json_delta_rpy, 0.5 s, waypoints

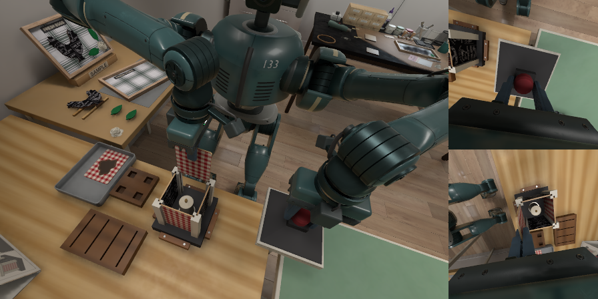R 414 -39 248, 0 0 -100, 100 -1 0, 2. L 468 213 234, 0 -1 -100, 1 100 -1, 39. Base. Camera 665 71 610, -62 -11 -78, -30 95 11

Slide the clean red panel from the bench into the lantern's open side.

{"right": {"position": {"x": -0.5, "y": -0.2, "z": -70.5}, "grip": 0.00}, "left": {"position": {"x": 0.0, "y": -0.1, "z": 0.6}, "rotation": {"roll": 0.1, "pitch": 0.1, "yaw": 0.0}, "grip": 0.26}, "base": {"forward": -0.2, "left": 0.1, "turn_left": 0.0}}
